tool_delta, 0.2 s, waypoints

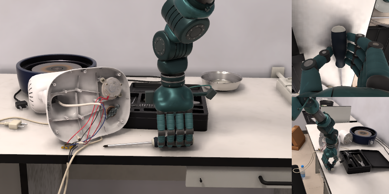R 79 485 1078, 4 100 0, 8 0 -100, 24, tips 0 -23 145, 35 19 146, 12 19 146, -12 18 146, -35 16 146. Camera 510, 1 33 94, 100 -2 0

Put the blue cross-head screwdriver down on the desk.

R500500500500500500485t500507498i500496499m500496499r500497500l500496499
